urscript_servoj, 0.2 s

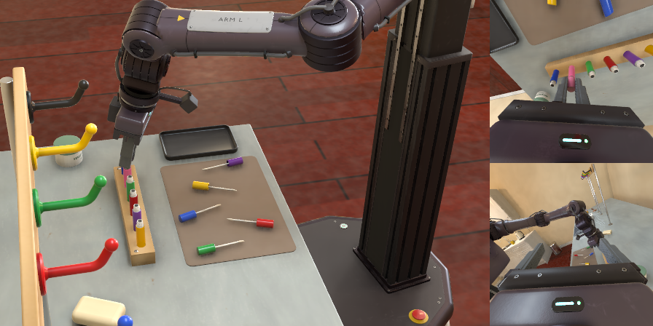R joints 39 62 -37 97 -45 53 -108, 510 -146 1136, 6 100 -7, 92 -8 -39, 110. L joints 68 24 -75 64 -73 -21 90, 609 113 871, 18 -11 -98, 52 85 0, 14. Torso joints 771. Camera 924 1292 1724, -34 -74 -58, -91 40 3
servoj([0.6868, 1.0887, -0.6518, 1.6914, -0.7893, 0.9180, -1.8928]) # right
rq_move(0) # right
servoj([1.1896, 0.4119, -1.3097, 1.1095, -1.2732, -0.3666, 1.5793]) # left
rq_move(222) # left
set_torso([0.771])

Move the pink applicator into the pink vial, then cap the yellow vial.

servoj([1.0654, 0.3795, -1.0720, 1.0782, -1.3423, -0.5402, 1.4783]) # left
rq_move(255) # left
